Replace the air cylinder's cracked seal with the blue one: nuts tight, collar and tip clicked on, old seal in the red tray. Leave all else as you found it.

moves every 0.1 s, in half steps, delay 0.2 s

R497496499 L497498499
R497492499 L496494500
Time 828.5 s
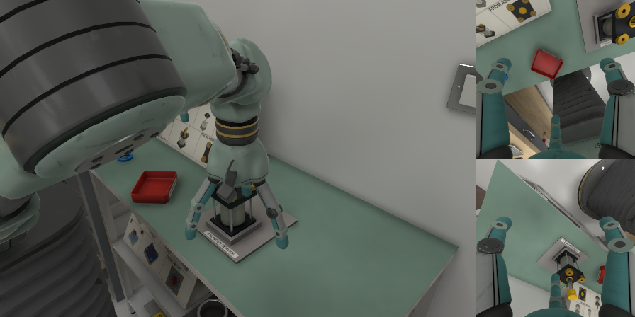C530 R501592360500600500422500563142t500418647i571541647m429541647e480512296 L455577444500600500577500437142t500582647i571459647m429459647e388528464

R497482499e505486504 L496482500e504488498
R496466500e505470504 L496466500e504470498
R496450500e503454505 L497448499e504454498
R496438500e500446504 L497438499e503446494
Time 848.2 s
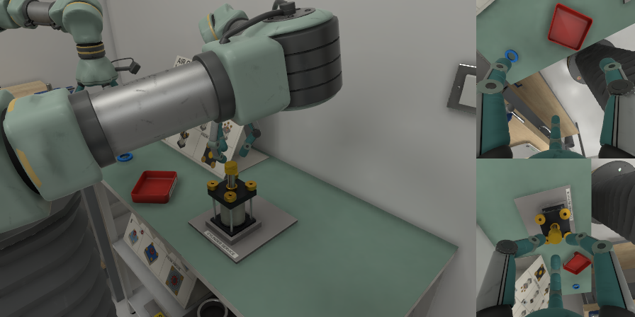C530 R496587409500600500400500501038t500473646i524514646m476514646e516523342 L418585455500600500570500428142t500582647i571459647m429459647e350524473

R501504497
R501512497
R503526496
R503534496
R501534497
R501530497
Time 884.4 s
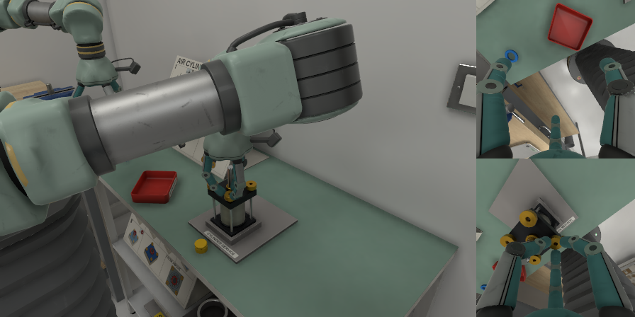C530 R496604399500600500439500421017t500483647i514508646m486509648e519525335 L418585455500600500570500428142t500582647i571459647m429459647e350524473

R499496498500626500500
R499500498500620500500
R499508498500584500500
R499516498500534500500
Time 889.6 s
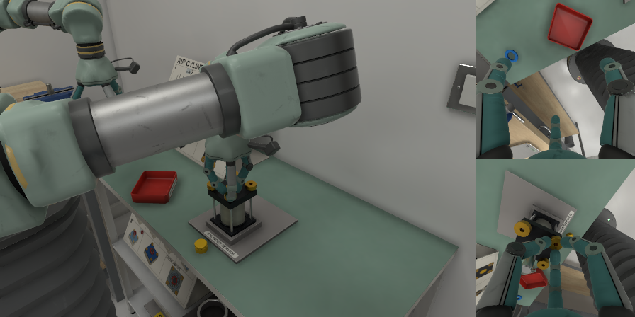C530 R496605399500600501435500424016t500483647i514509647m487507645e519524335 L417585455500600500570500428142t500582647i571459647m429459647e350524473

R500486496500526500500m498503502
R498488496500580500500m500501500
R498494496500612500500m501499499
R499498498499624498500
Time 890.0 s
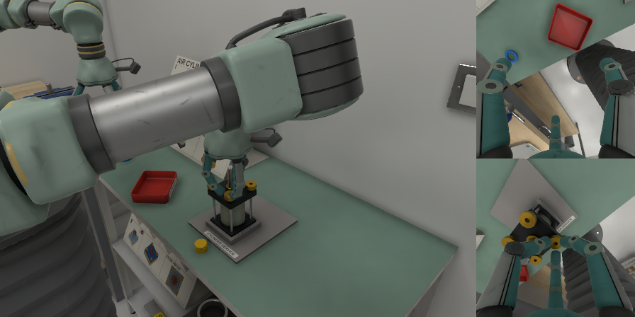C530 R496603399500600500432500426018t500483646i514508647m484510648e519524335 L418585455500600500570500428142t500582647i571459647m429459647e350524473

R499498498500626500500t500500501i500501500m501499499
R499500498500620500500e503520501
R501508497500584500500
R499516498500534500500
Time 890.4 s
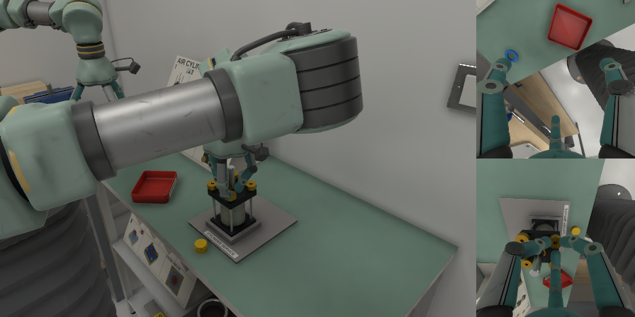C530 R496603399500600500400500493018t500483647i514508647m485509647e520527334 L418585455500600500570500428142t500582647i571459647m429459647e350524473

R499514498500470500500
R498508496500418500500
R498506496500386500500
R498506496500374500500t500501499
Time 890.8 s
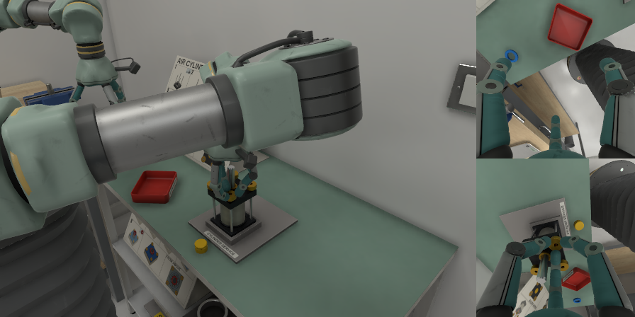C530 R496605399500600500401500490017t500483647i514509646m486508646e520528334 L417585455500600500570500428142t500582647i571459647m429459647e350524473

R498506496500370500500i500499500m500501501
R498504496500378500500
R498496496498414501500
R498486496498462501500
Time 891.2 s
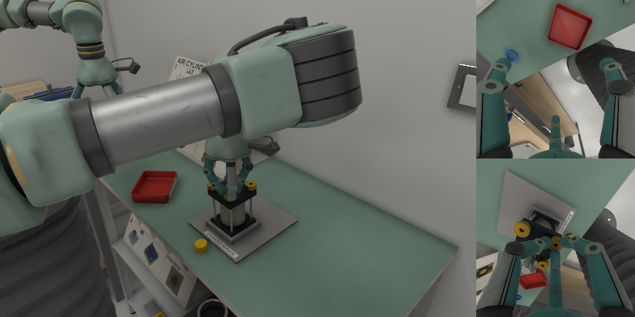C530 R496605399500600501435501424017t500483646i514509646m486508646e519525335 L418585455500600500570500428142t500582647i571459647m429459647e350524474

R500486496500526500500
R501488497500580500500
R500494496500612500500e502512499
R499496498500624500500
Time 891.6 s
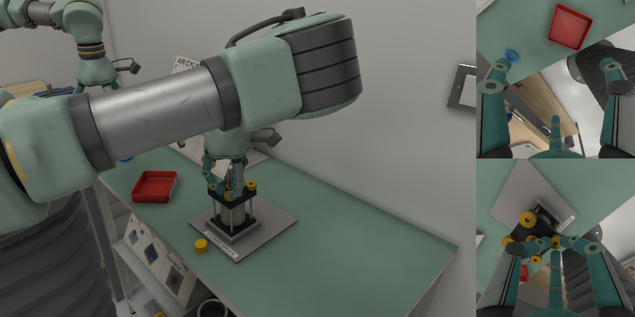C530 R496603399500600500432500426017t500484646i514508646m485509647e519524335 L418585455500600500570500428142t500582647i571459647m429459647e350524473

R499498498499626498500
R499500498499620498500
R499508498500584500500
R498516496500536500500
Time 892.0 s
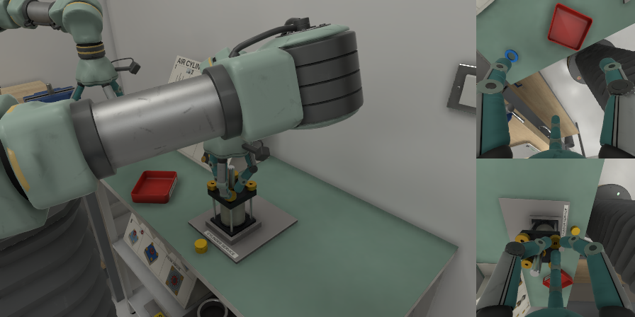C530 R496603399500600500400500493017t500484646i514508646m485509647e520526334 L418585455500600500570500429142t500582647i571459647m429459647e350524473

R498516496500470500500
R499508498500418500500
R498506496500384500500t500500501
R499506498500374500500m501500500
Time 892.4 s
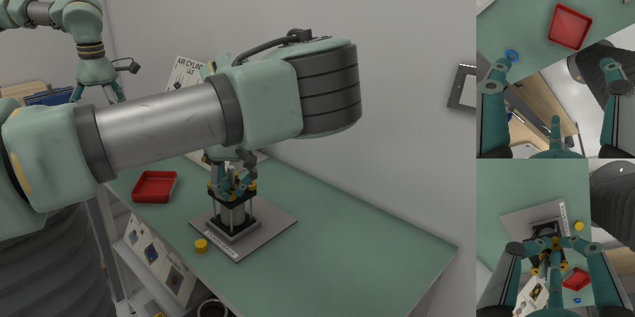C530 R496605399500600500400500490017t500484646i514508646m485508647e520527335 L417585455500600500570500428142t500582647i571459647m429459647e350524473

R500506496500370500500t500500501
R500504496500378500500
R498496496500414500500
R498488496500462500500m501501500
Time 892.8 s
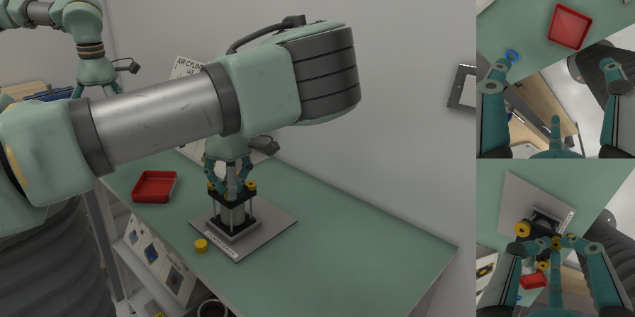C530 R496605399500600500435500424017t500483647i514509646m485508647e519524335 L418585455500600500570500428142t500582647i571459647m429459647e350524473

R498486496500526500500
R500490496500580500500
R500494496500612500500t500500499e504514498
R500498496500624500500
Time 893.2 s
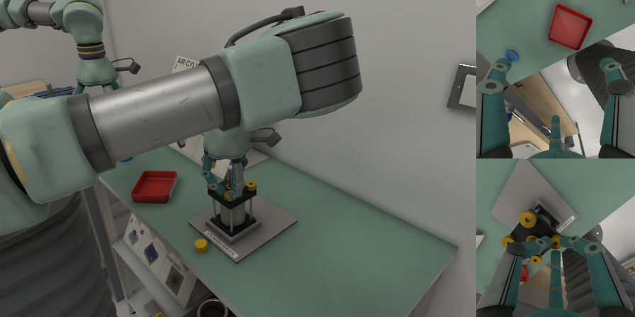C530 R496603399500600500432500426017t500483647i514508646m486509647e519523335 L418585455500600500570500428142t500582647i571459647m429459647e350524473

R499496498500626500500
R499500498500620500500
R500508500500584500500
R499516498500536500500
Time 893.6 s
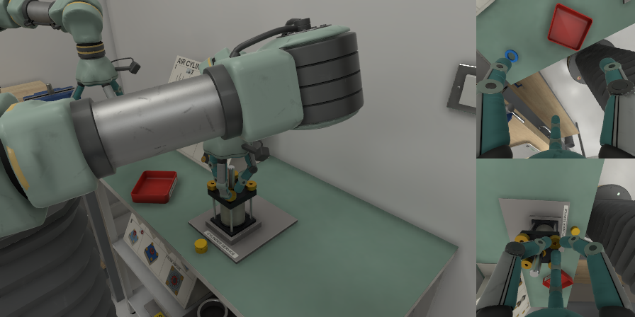C530 R496603399500600500400500493017t500483646i514508646m486509647e520527334 L418585455500600500570500428142t500582647i571459647m429459647e350524473

R499514498500470500500
R498508496500418500500m499499500
R498508496500384500500i500501500e494480510
R500506496500374500500m499501501
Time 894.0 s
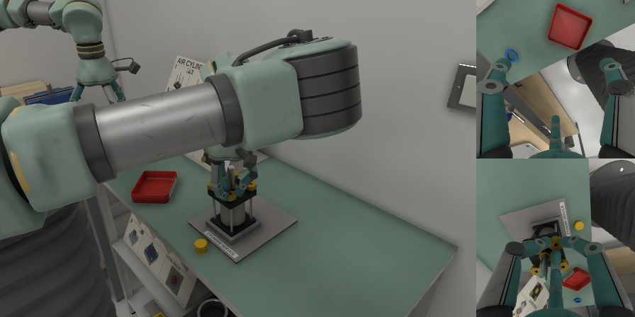C530 R496605399500600500400500490017t500483646i514508646m486507646e520528335 L417585455500600500570500428142t500582647i571459647m429459647e350524473

R500506496500370500500
R500504496500378500500t500504499i496496498m504499499
R500496496500414500500t500505498i494495497m507498497
R500486496498462501500
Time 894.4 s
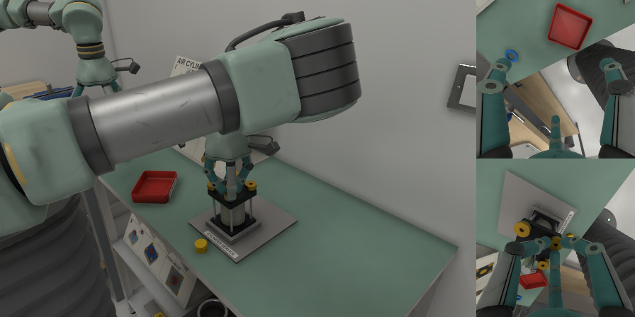C530 R496605399500600500435500424017t500483646i514509646m486507646e519523335 L417585455500600500570500429142t500582647i571459647m429459647e350524473

R500486496498526501500
R499490498500578500500t500503498i494496497m506498497
R498494496500612500500t500496502i504502502m496503502
R498496496500624500500
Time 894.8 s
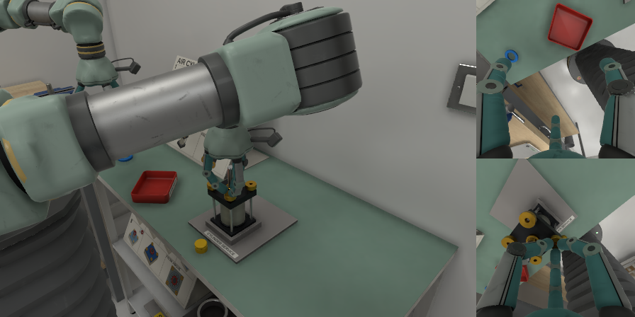C530 R496603399500600500432500426005t500488644i508505643m492505643e519523335 L418585455500600500570500428142t500582647i571459647m429459647e350524473

R498496496499626498500
R499498498499620498500
R499498498500584500500m499500501
hold
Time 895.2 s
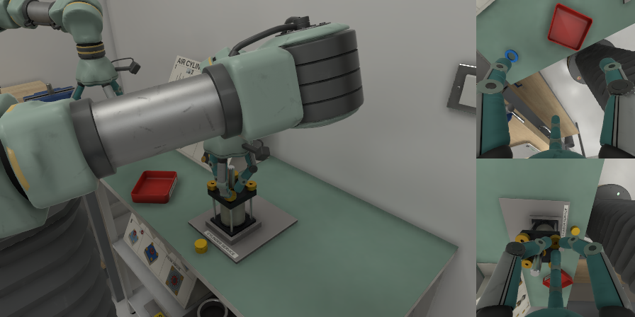C530 R496603399500600500400500493016t500484646i513508646m486508646e520526334 L418585455500600500570500428142t500582647i571459647m429459647e350524473

R499498498
R498498496500502500500
hold
R499498498
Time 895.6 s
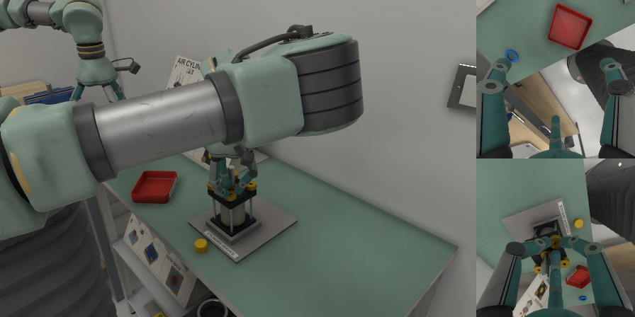C530 R496603399500600500401500512017t500483647i514508646m486508647e520527334 L418585455500600500570500428142t500582647i571459647m429459647e350524473

R499500498
R499508498
R499516498500492500500
R499514498500456500500
R499508498500416500500
R500506496500386500500i501500501
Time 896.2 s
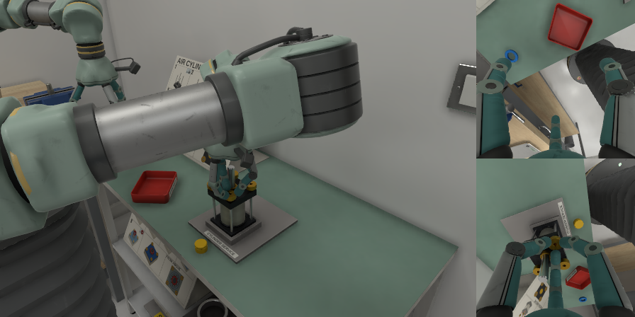C530 R496604399500600500400500508016t500483647i514508646m486508646e520528334 L418585455500600500570500428142t500582647i571459647m429459647e350524473

R500506496500376500500e494480510
R500506496500372500500m500501501
R500506496500380500500t500501500m499502501
R500506496500416500500
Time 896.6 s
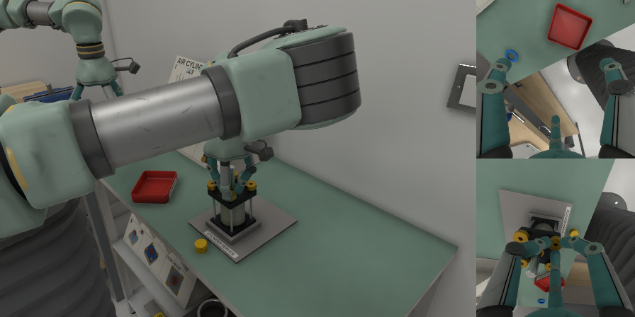C530 R496605399500600500416500445017t500483647i514509646m486507646e519524335 L417585455500600500570500428142t500582647i571459647m429459647e350524473

R500506496500456500500
hold
hold
hold
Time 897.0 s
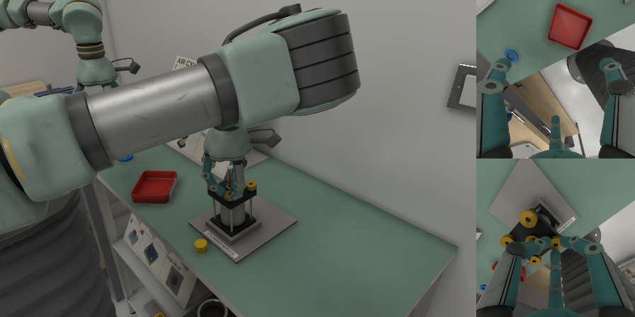C530 R496605399500600500450500413017t500483647i514509647m486508646e519522336 L417585455500600500570500428142t500582647i571459647m429459647e350524473

R500496496t500496500i505501501m496504501
R498488496500508500500t500492500i509503501m492506501
R498486496500544500500t500491500i509504500m491506501
R498488496500586500500t500495500i504503500m496502500
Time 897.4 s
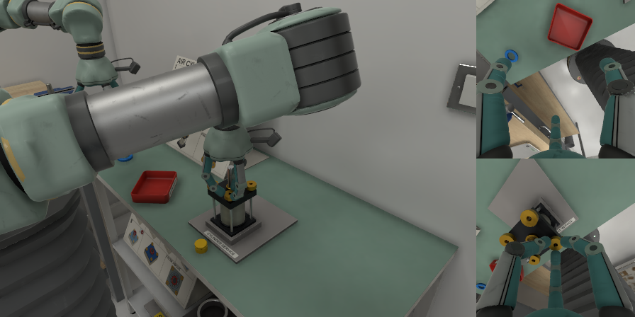C530 R496604399500600500450500414025t500480647i518510647m482511647e519522336 L418585455500600500570500428142t500582647i571459647m429459647e350524473

R500494496500616500500t500499500i500501500m500499500
R498496496500628500500t500501500i498500500
R500498496500630500500
R499500498500624500500t500501500
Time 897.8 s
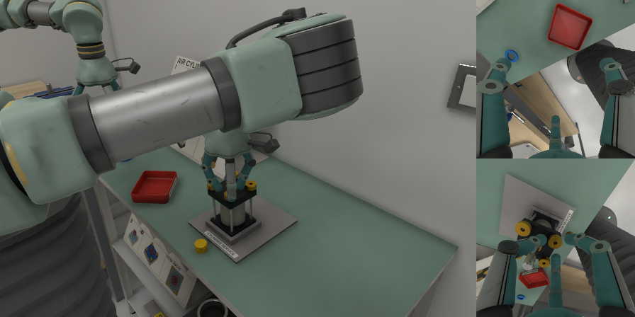C530 R496603399500600500409500458033t500475647i522512647m479512647e519524335 L418585455500600500570500428142t500582647i571459647m429459647e350524473

R499516498500586500500e502522504
R499528498500544500500
R499526498
hold
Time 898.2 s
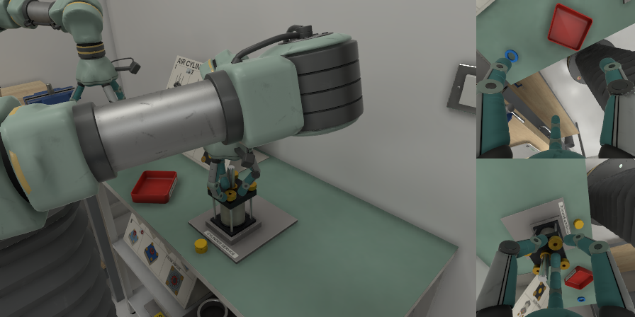C530 R496605399500600500401500514032t500476647i521512647m479512647e520528334 L418585455500600500570500429142t500582647i571459647m429459647e350524473

hold
R498498496
hold
Rt500504500i495497500m505497500
R501498497500498500500t500505500
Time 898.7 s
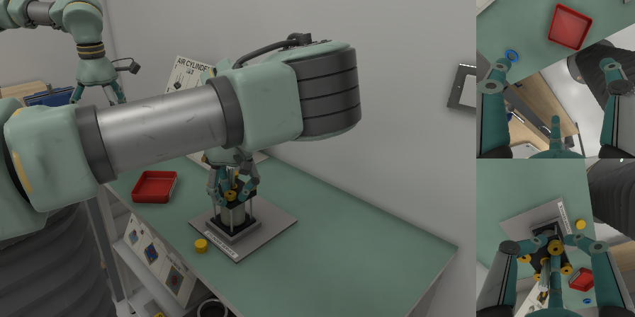C530 R496607399500600500401500515032t500476647i521512647m479512647e520529335 L418585455500600500570500428142t500582647i571459647m429459647e350524473

R499498498500496500500t500505500i495497499m506497499
R499498498500496500500t500505500i494497499
R498498496500496500500t500502499i496498498m504497498
R498498496500496500500t500505497i492496496m508495496
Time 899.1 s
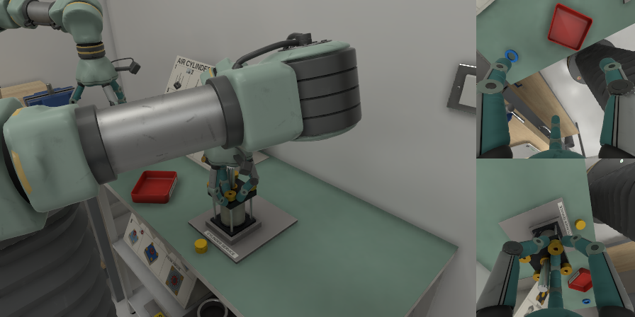C530 R496607399500600500401500514023t500480647i517510647m483510647e520529335 L418585455500600500570500428142t500582647i571459647m429459647e350524473

R499498498500488500500t500506496i491495495m510494495
R499496498500452500500t500506497i492495496
R501496497500412500500
R499496498500384500500m509495496
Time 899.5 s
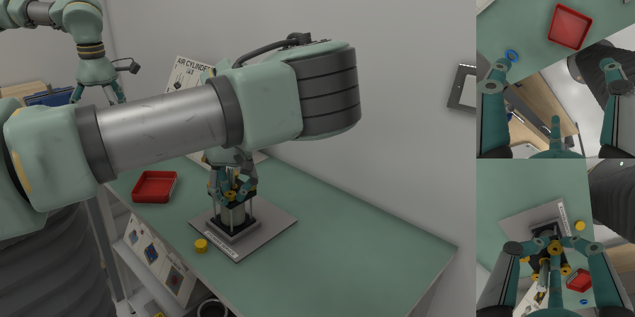C530 R496607399500600500400500508021t500481646i515509646m483509647e520529335 L418585455500600500570500428142t500582647i571459647m429459647e350524473

R499498498500374500500t500507497i492495496m510494495
R499498498501372502500t500508497i491494495m511494494
R501496497501378502500t500509497i489494495m512493494
R498492496503414501500
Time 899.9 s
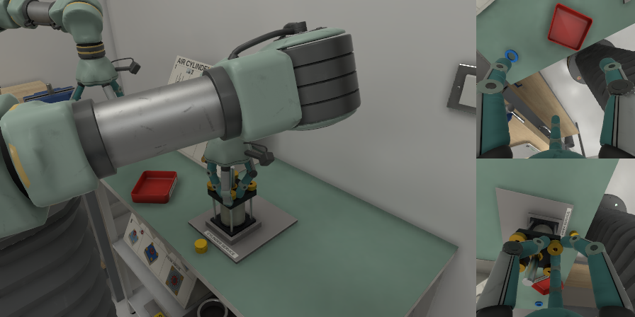C530 R496607399500600499418500443021t500481646i515509646m484509647e519525336 L418585455500600500570500428142t500582647i571459647m429459647e350524473

R498488496502456499500
hold
Rt500506497i493496496m508495496
R499496498
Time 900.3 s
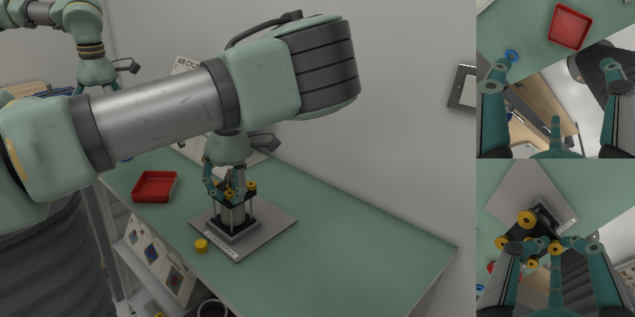C530 R496606399500600500454500411021t500481647i515509647m484509646e519523336 L418585455500600500570500428142t500582647i571459647m429459647e350524473

hold
Ri493496497
R499496498
R500486496
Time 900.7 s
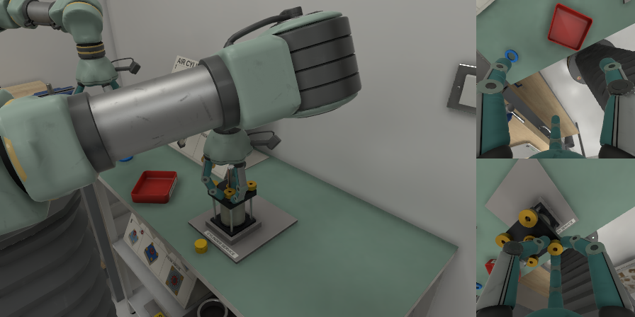C530 R496606399500600500454500411021t500481646i516509646m484509647e519523336 L418585455500600500570500428142t500582647i571459647m429459647e350524473

R500478491
R504484473500502500500
R509502452500504500500
R513524439500506500500
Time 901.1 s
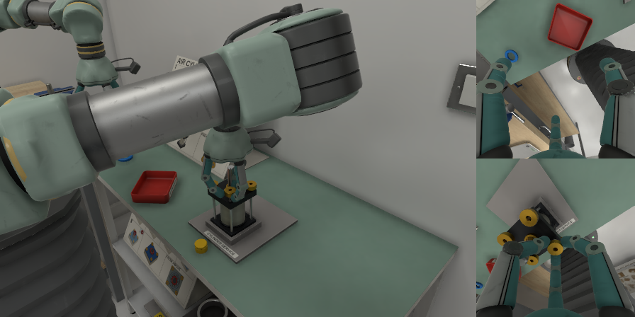C530 R496604398500600500454500411021t500481646i516509646m484509647e519522334 L418585455500600500570500428142t500582647i571459647m429459647e350524473

R516540435500506500500
R517554433500506500500e515528451
R516560431500506500500
R511556435
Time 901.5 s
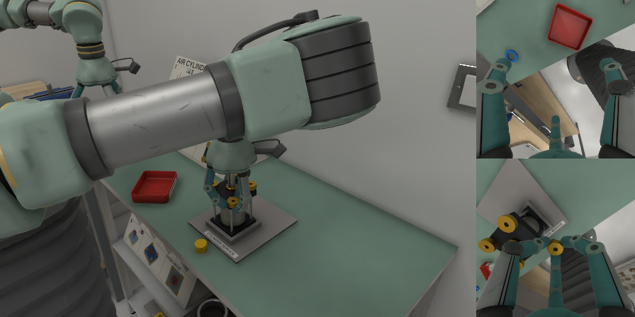C530 R499609388500600500451500413021t500481646i516509646m484509647e522525325 L418585455500600500570500428142t500582647i571459647m429459647e350524473

R511550443500504500500
R508544451500504500500
R509540457500504500500
R508538460500504500500
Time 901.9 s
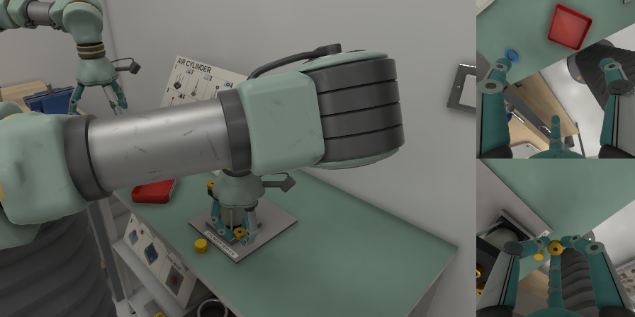C530 R501619378500600500448500414021t500481646i516509646m484509647e524530317 L418585455500600500570500429142t500582647i571459647m429459647e350524473

R508540460
R506542463500504500500
R504546469
R503544480
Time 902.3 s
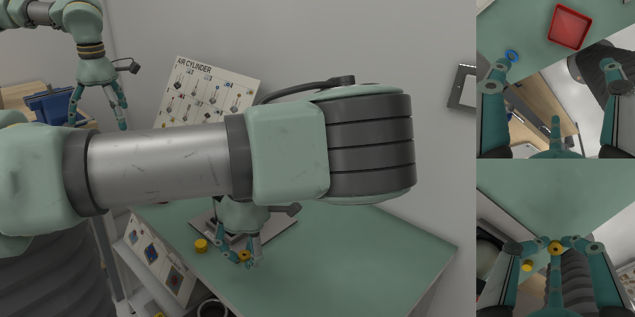C530 R503627370500600500446500416021t500481646i516509646m484509647e525535311 L418585455500600500570500428142t500582647i571459647m429459647e350524473

R502542490
R501534497
R499524498
R497512499
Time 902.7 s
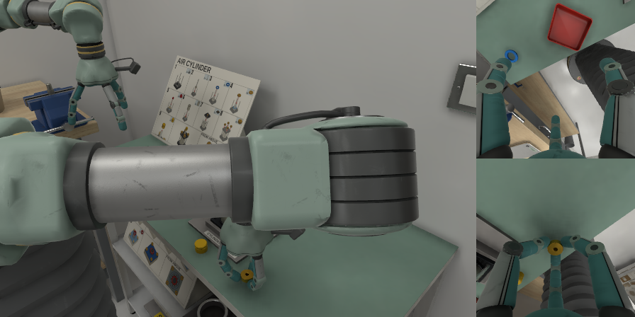C530 R504635367500600500445500416021t500481646i516509646m484509647e525540310 L418585455500600500570500428142t500582647i571459647m429459647e350524473

hold
Rt500507497i491495496m508494496
Rt500508497i490495496m509493496
Rt500509496i489494495m510492495
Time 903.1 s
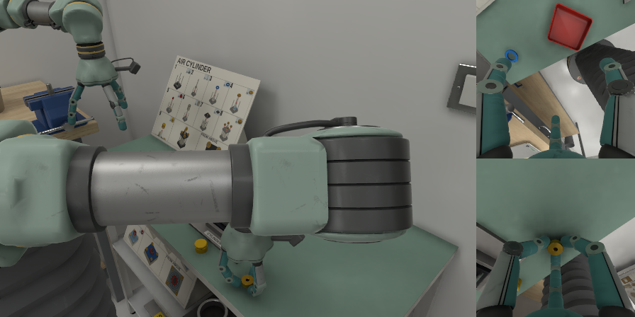C530 R504637367500600500445500416021t500481646i516509646m484509646e525541311 L418585455500600500570500428142t500582647i571459647m429459647e350524473

Rt500507497i492496496m508494496
Rt500502499i497499499m503498499
R499500498t500499500i501500500m499500500
R499498498t500498500i502501500m498501500
R499496498t500497500i503502500m497502500
R499488498t500496500i504502500m496502500
R497474499t500495500i505503500m495503500
R496456502t500497500m497502500
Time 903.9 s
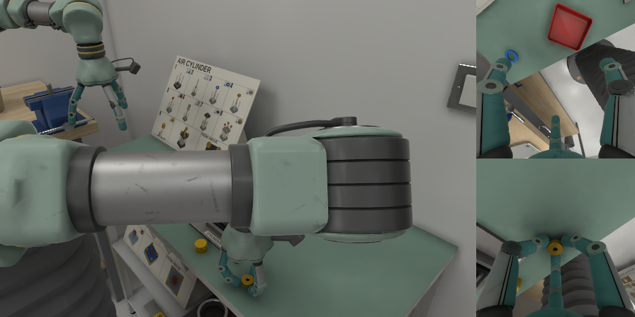C530 R504637368500600500445500416026t500478646i518510646m482511646e525541310 L418585455500600500570500428142t500582647i571459647m429459647e350524473

R497440506e499460503 Le503500501
R497432515
R495428525500498500500
R494430532
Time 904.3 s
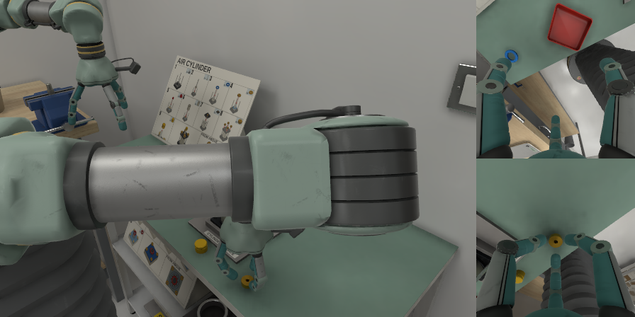C530 R504629368500600500445500416035t500474646i522512646m478513646e525535310 L418585455500600500570500428142t500582647i571459647m429459647e350524473

R494430539
R495430546500498500500
R493426551500496500500
R490418559
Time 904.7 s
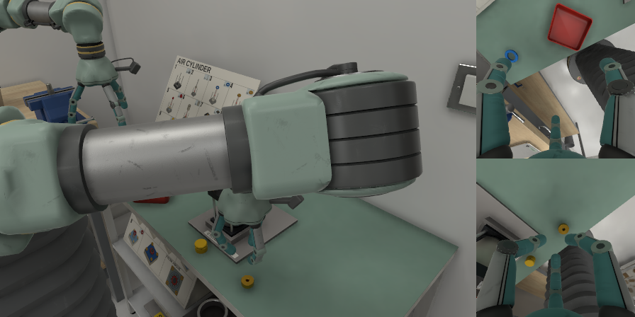C530 R503617374500600500446500416035t500474646i523513646m478513646e524528314 L418585455500600500570500429142t500582647i571459647m429459647e350524473

R491410568500496500500
R489410578500496500500
R489418587498496501500
R487436597500496500500
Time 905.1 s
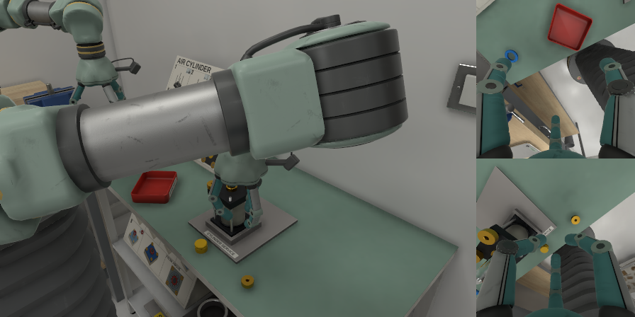C530 R502603386500600500448500414035t500474646i523513646m478513646e521519323 L418585455500600500570500428142t500582647i571459647m429459647e350524473

R487454604500496500500
R486472602500496500500
R486486593
R489494578502498499500
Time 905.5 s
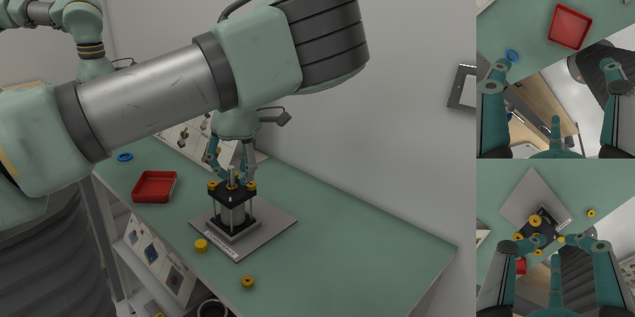C530 R500592403500600500450500413035t500474646i523513646m478513646e516515339 L418585455500600500570500428142t500582647i571459647m429459647e350524473

R491498561502498499500
R496498540
R497498524
hold
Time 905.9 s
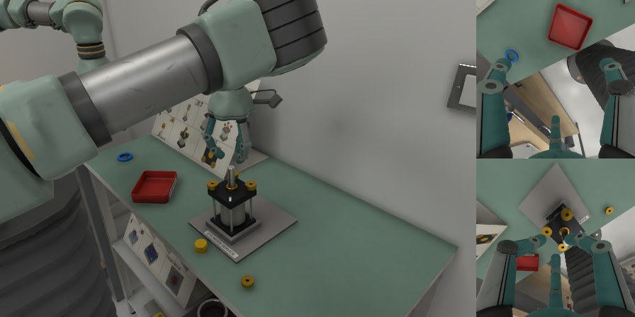C530 R497591417500600499452499412035t500474646i523513646m478513646e510516350 L418585455500600500570500428142t500582647i571459647m429459647e350524473

R499498503
hold
hold
hold
